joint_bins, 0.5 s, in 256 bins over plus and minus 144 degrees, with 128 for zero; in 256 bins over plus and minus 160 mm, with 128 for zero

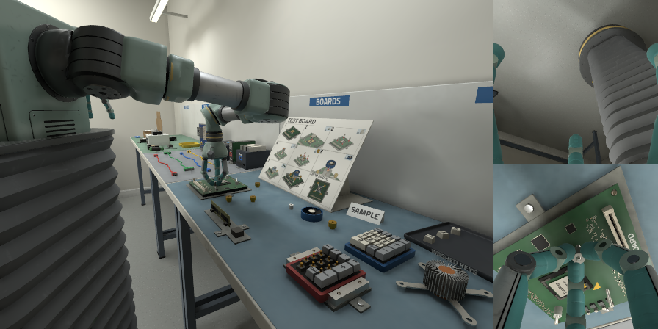R joints 69 62 -81 109 -134 102 135, 441 -349 42, 0 0 -100, 50 86 0, 7, tips 0 -9 146, 12 7 146, -10 6 146. L joints 108 27 -87 106 -112 118 -50, 444 90 283, 0 0 -100, 0 -100 0, 142, tips 0 82 147, 71 -41 147, -71 -41 147. Torso joints 377. Base. Camera -410 -476 300, 97 2 -22, 1 -100 -1

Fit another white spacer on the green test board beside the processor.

127 128 128 128 128 127 128 0 128 128 128 128 128 128 128 128 128 128 128 128 128 128 128 128 255 128 128 128 128 128 128 128 128 128 128 128 128 128
